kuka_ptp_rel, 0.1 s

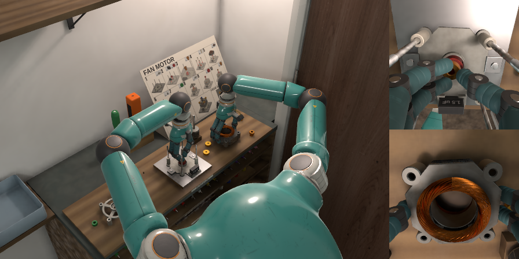R joints 100 79 -64 95 95 -92 -60, 544 -311 48, 0 -1 -100, -18 98 -1, 85, tips 0 -52 145, 12 51 147, -12 50 147. L joints 130 27 -84 75 -76 86 -4, 508 -86 74, 0 -1 -100, 19 -98 1, 3, tips 0 11 145, 12 -9 147, -12 -9 147. Torso joints 367. Base. Camera -371 440 1046, 64 -42 -64, -56 -83 -1

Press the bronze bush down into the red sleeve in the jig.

R: PTP_REL {A1 -0.01, A2 -0.02, A3 -0.01, A4 -0.05, A5 0.00, A6 0.00, A7 -0.04}
R: GRIP(70.1)
L: PTP_REL {A1 -0.16, A2 -0.18, A3 -0.09, A4 -0.14, A5 -0.13, A6 -0.16, A7 -0.01}
L: GRIP(10.1)
